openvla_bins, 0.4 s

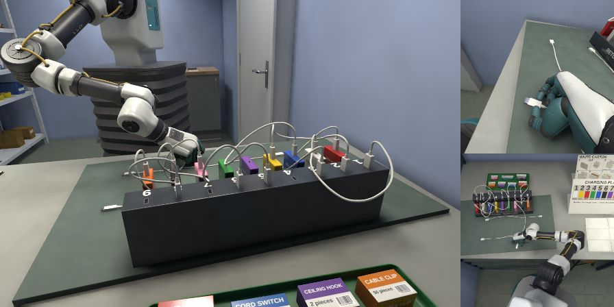R -126 15 842, 7 63 77, 100 -1 -8, 4, tips 18 33 106, 18 59 108, 6 44 65, -9 40 58, -21 40 53. Base. Camera 347, -2 -92 -39

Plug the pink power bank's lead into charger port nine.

128 124 126 128 128 128 0 128 128 128 128 128 128 128 129 127 128 129 127 128 128 128 128 128 128
